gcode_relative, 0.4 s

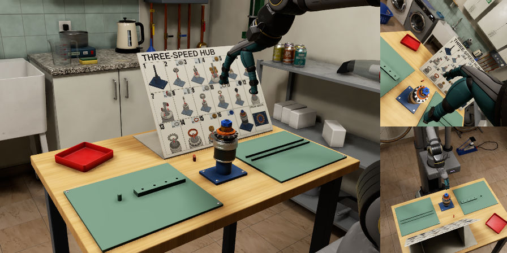R 460 -65 232, 1 0 -100, 100 0 1, 81, tips 12 -11 103, 20 89 104, 6 89 105. Base. Camera -108 461 422, 76 -54 -36, -57 -82 3

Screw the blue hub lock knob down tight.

M2
